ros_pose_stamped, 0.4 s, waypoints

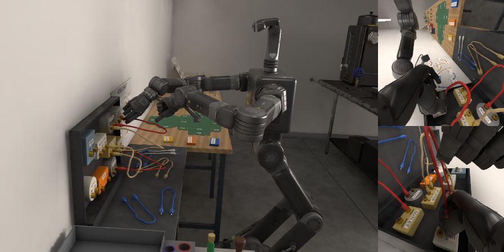R 621 170 1085, 72 1 -69, -1 100 0, 0, tips 17 43 105, 19 50 108, 7 45 62, -10 43 56, -22 42 51. L 483 190 1110, 76 -10 -65, 13 99 0, 11, tips 17 -29 107, 18 -65 108, 7 -43 74, -10 -40 66, -21 -39 60. Base. Camera 317 1560 1513, 2 -96 -29, -100 -3 4
right_pose: {position: {x: 0.6211, y: 0.1698, z: 1.0854}, orientation: {x: -0.002, y: 0.919, z: 0.003, w: 0.394}}
right_gripper: {position: 0.0000}
right_thumb: {thumb_x: 0.0168, thumb_y: 0.0426, thumb_z: 0.1049}
right_index: {index_x: 0.0195, index_y: 0.0505, index_z: 0.1075}
right_middle: {middle_x: 0.0065, middle_y: 0.0454, middle_z: 0.0620}
right_ring: {ring_x: -0.0105, ring_y: 0.0429, ring_z: 0.0560}
right_little: {little_x: -0.0219, little_y: 0.0416, little_z: 0.0510}
left_pose: {position: {x: 0.4833, y: 0.1898, z: 1.1095}, orientation: {x: 0.058, y: 0.905, z: -0.028, w: 0.420}}
left_gripper: {position: 0.0105}
left_thumb: {thumb_x: 0.0173, thumb_y: -0.0286, thumb_z: 0.1066}
left_index: {index_x: 0.0178, index_y: -0.0651, index_z: 0.1080}
left_middle: {middle_x: 0.0066, middle_y: -0.0431, middle_z: 0.0745}
left_ring: {ring_x: -0.0097, ring_y: -0.0401, ring_z: 0.0658}
left_little: {little_x: -0.0210, little_y: -0.0387, little_z: 0.0598}
base: {forward: 0.0000, left: 0.0000, turn_left: 0.000}

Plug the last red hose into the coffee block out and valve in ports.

right_pose: {position: {x: 0.6214, y: 0.1692, z: 1.0854}, orientation: {x: -0.002, y: 0.920, z: 0.003, w: 0.393}}
right_thumb: {thumb_x: 0.0199, thumb_y: 0.0556, thumb_z: 0.0979}
right_index: {index_x: 0.0225, index_y: 0.0374, index_z: 0.0984}
right_middle: {middle_x: 0.0065, middle_y: 0.0452, middle_z: 0.0624}
right_ring: {ring_x: -0.0102, ring_y: 0.0428, ring_z: 0.0557}
right_little: {little_x: -0.0214, little_y: 0.0413, little_z: 0.0515}
left_pose: {position: {x: 0.4844, y: 0.1901, z: 1.0875}, orientation: {x: 0.059, y: 0.905, z: -0.028, w: 0.420}}
left_gripper: {position: 0.0106}
left_thumb: {thumb_x: 0.0174, thumb_y: -0.0289, thumb_z: 0.1066}
left_index: {index_x: 0.0178, index_y: -0.0652, index_z: 0.1079}
left_middle: {middle_x: 0.0066, middle_y: -0.0431, middle_z: 0.0746}
left_ring: {ring_x: -0.0098, ring_y: -0.0400, ring_z: 0.0653}
left_little: {little_x: -0.0207, little_y: -0.0387, little_z: 0.0598}
